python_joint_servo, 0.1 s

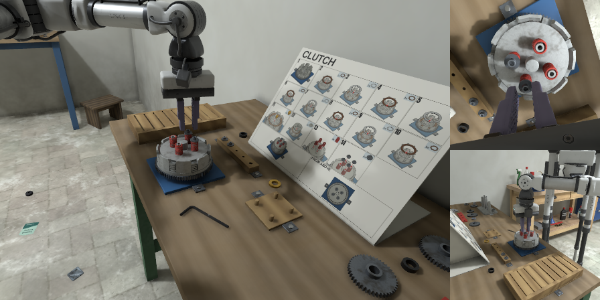R joints -31 94 87 120 -95 -91 57, 605 -206 112, 0 0 -100, -55 83 0, 19. Torso joints 622. Base. Camera 71 -459 392, 83 25 -51, 31 -95 5
arm.servo_j([-0.539, 1.633, 1.516, 2.098, -1.653, -1.582, 0.993])
arm.gripper.move(0.019)
torso.move(0.622)
base.move(0.000, 0.000, 0.000)

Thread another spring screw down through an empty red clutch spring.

arm.servo_j([-0.541, 1.658, 1.522, 2.092, -1.679, -1.565, 0.511])
torso.move(0.621)
